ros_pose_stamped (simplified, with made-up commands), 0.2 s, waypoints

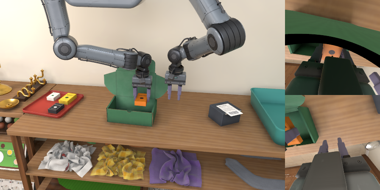R 126 -270 1023, 0 0 -100, 1 -100 0, 35. L 171 -105 974, 0 0 -100, 0 -100 0, 57. Base. Camera -966 -308 1544, 89 16 -43, 18 -98 1
right_pose: {position: {x: 0.1261, y: -0.2704, z: 1.0227}, orientation: {x: 1.000, y: 0.007, z: 0.002, w: 0.001}}
right_gripper: {position: 0.0346}
left_pose: {position: {x: 0.1715, y: -0.1048, z: 0.9740}, orientation: {x: -1.000, y: -0.002, z: 0.001, w: 0.001}}
left_gripper: {position: 0.0573}
base: {forward: 0.0000, left: 0.0000, turn_left: 0.000}

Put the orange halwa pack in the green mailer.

right_pose: {position: {x: 0.1262, y: -0.2704, z: 1.0226}, orientation: {x: 1.000, y: 0.008, z: 0.002, w: 0.001}}
left_pose: {position: {x: 0.1715, y: -0.1048, z: 0.9620}, orientation: {x: -1.000, y: -0.003, z: 0.002, w: 0.001}}
left_gripper: {position: 0.0547}
base: {forward: 0.0001, left: -0.0001, turn_left: 0.000}
